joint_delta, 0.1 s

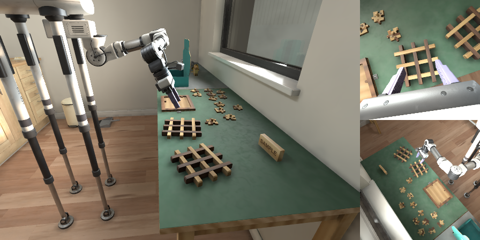R joints 7 105 94 104 103 84 -96, 586 -460 970, 43 -14 -89, -30 -95 1, 70. Torso joints 634. Base. Camera 398 -1180 1254, 24 86 -45, 96 -27 1

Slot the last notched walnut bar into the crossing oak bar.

done
